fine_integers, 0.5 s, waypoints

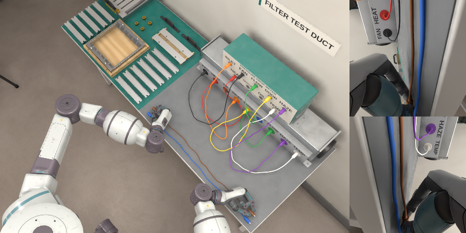R 777 -362 16, 4 -88 -48, 100 0 8, 0, tips 20 44 153, 26 72 155, 9 54 83. L 786 327 15, 5 87 -48, -100 2 -8, 0, tips 21 -44 152, 24 -73 154, 9 -56 79. Base. Camera 546 -370 1479, 18 37 -91, 75 -65 -12
77691,-36167,1613,15890,15090,-8548,0,2007,4386,15254,2558,7197,15533,889,5382,8272,78612,32733,1457,-15758,15256,8434,0,2070,-4444,15202,2432,-7306,15406,896,-5569,7884,0,0,0

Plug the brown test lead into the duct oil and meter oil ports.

78524,-32389,6213,14710,15903,-8135,1,2273,5137,15062,2549,6051,15221,890,5615,7864,79356,28873,6181,-14018,16210,8342,0,2168,-4924,15008,2509,-6690,15199,896,-5568,7783,5,2,1
